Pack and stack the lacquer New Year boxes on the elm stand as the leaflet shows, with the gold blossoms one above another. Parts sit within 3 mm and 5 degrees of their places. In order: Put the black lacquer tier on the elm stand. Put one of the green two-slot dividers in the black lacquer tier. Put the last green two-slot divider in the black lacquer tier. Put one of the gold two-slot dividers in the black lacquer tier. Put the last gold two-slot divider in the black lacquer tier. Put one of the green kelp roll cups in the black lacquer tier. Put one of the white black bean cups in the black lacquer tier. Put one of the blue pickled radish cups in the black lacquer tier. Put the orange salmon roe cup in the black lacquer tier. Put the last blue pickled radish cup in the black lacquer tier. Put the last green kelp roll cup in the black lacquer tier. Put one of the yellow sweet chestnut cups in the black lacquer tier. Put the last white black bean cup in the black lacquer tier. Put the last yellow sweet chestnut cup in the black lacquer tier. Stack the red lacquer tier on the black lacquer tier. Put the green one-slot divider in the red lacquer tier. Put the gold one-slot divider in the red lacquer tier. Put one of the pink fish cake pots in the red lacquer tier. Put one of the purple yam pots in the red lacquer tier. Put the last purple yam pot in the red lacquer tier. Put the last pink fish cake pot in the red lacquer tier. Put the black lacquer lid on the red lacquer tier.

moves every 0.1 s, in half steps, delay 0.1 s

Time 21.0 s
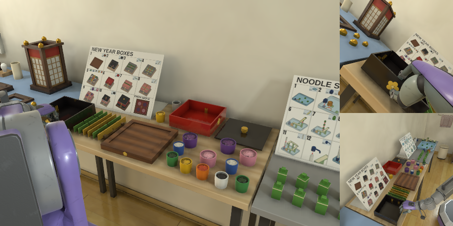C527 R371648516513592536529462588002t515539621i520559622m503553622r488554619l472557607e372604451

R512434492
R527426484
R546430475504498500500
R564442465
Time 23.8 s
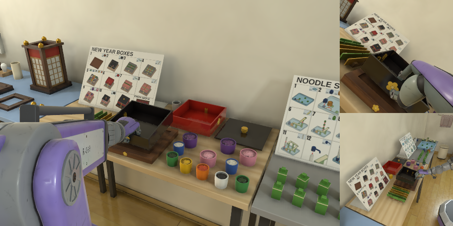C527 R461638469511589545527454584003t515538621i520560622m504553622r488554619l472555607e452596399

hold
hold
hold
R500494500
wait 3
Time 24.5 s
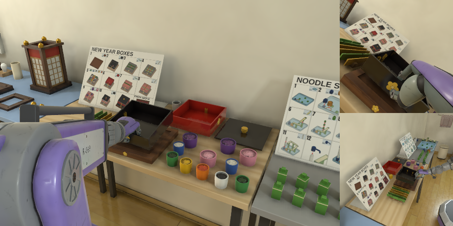C527 R461638469511589545527454584003t515538621i520560622m504553622r488554619l472555607e452596400

R501496498
R500498500500500500500
R500498500499500502500
R502498501499498502500
R502498501499498502500
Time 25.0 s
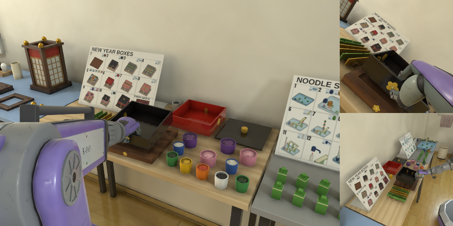C527 R461639469510589544528455585003t515538621i520560622m504553622r488554619l472555607e452596400

R502498501
R502498501497500501500
R503498499
R503502499499498502500
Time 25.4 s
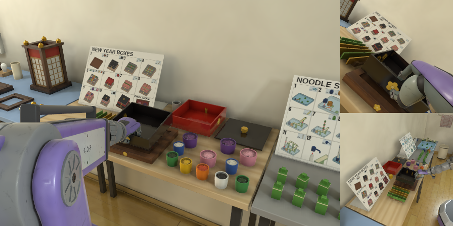C527 R461640470509591542528458586003t515538621i520560622m504553622r488554619l472555607e452595401

R501506498
R500508500500500500500
R501506498
R503502493
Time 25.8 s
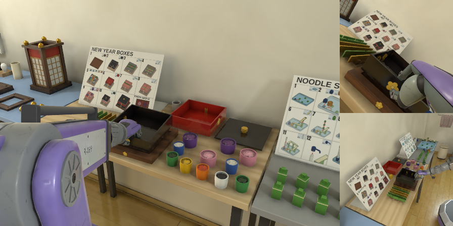C527 R461642470508591541527459587003t515538621i520560622m504553622r488554619l472555607e453597401

R503498488500500500500
R501500492495500498500
R501502498492500494500
R501500503490500498500
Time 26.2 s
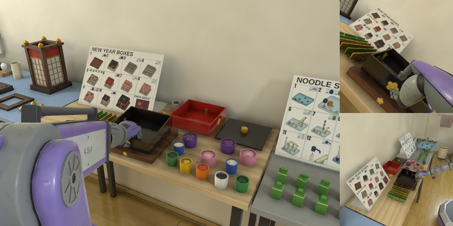C527 R461643468509592538527461588002t514539621i520559622m504553622r488554619l472555607e453597401

R502498505490500502500
R502496505492500503500
R501496503494500504500t502518492l499499500
R501496503497500503500
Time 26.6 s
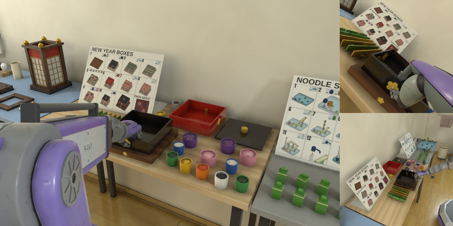C527 R461644469508595531527468591002t514539621i520560622m504553622r488554619l472555607e453595404

R501496503499500502500
R501496503500500500500
hold
hold
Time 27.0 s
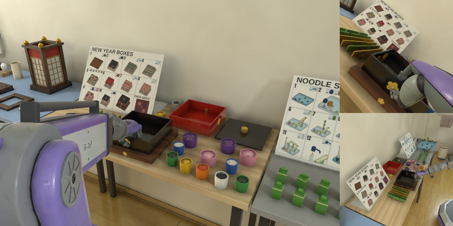C527 R461644470507596528528471591002t515539621i520559622m504553622r488554619l471555607e453594406

hold
R501498498500500500500t501510496i500497499m500498499
Rt500501500i500499500m500501500
Rt500499500i500501500r500501500l500501500
hold
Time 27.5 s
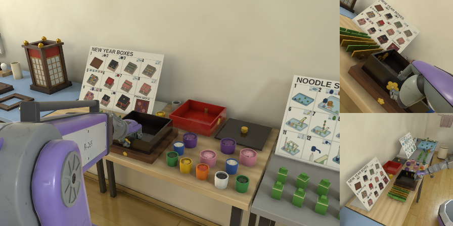C527 R461644470506596528528472592003t514539621i520560622m504554622r488554619l471555607e453594406

Rt500499499i500501500m500501499r500502500l500502500
Ri500501500m500501500r500502500l500502500
Rt500495500i500505500m500505500r500506500l500505501
Rt500491501i500511501m500511501r500510500l500509501
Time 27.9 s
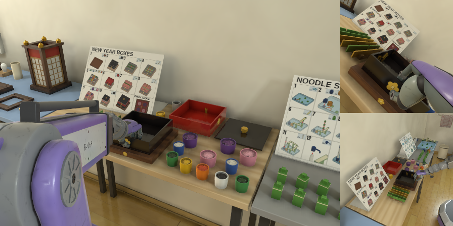C527 R461644470507596528528471592007t514536621i520562623m504556622r487556619l471557607e453594406

R503498499t501491501i500509500m500511501r500511500l501512500
Ri500504500r500508500l501508500
Ri500498500l501506500
Rm500501500
